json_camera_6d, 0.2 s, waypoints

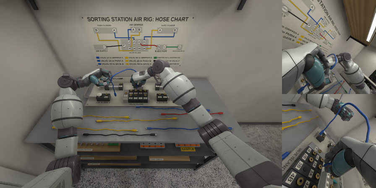R -30 -66 845, -16 43 89, -98 -14 -12, 2, tips 22 45 153, 33 67 154, 8 68 154. L -178 -77 674, 92 38 -9, -37 79 -49, 0, tips 24 -47 134, 28 -65 136, 9 -56 78. Base. Head 0 45. Camera 663, 0 -71 -71
{"right": {"position": [-0.030, -0.066, 0.845], "rotation": [-0.075, 0.894, -0.441, -0.984, -0.139, -0.115], "gripper": 0.002, "thumb": [0.022, 0.045, 0.153], "index": [0.033, 0.067, 0.154], "middle": [0.008, 0.068, 0.154]}, "left": {"position": [-0.178, -0.077, 0.674], "rotation": [0.116, -0.489, -0.865, -0.369, 0.787, -0.494], "gripper": 0.000, "thumb": [0.024, -0.047, 0.134], "index": [0.028, -0.065, 0.136], "middle": [0.009, -0.056, 0.078]}, "base": [0.000, 0.000, 0.000], "head": [-0.001, 0.785]}

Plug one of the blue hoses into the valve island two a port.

{"right": {"position": [-0.030, -0.059, 0.844], "rotation": [-0.063, 0.914, -0.400, -0.989, -0.111, -0.096], "gripper": 0.000, "thumb": [0.023, 0.067, 0.145], "index": [0.031, 0.056, 0.150], "middle": [0.008, 0.058, 0.149]}, "left": {"position": [-0.178, -0.077, 0.674], "rotation": [0.115, -0.488, -0.865, -0.370, 0.787, -0.494], "gripper": 0.001, "thumb": [0.028, -0.070, 0.120], "index": [0.033, -0.043, 0.120], "middle": [0.009, -0.055, 0.079]}, "base": [0.000, 0.000, 0.000], "head": [0.000, 0.785]}
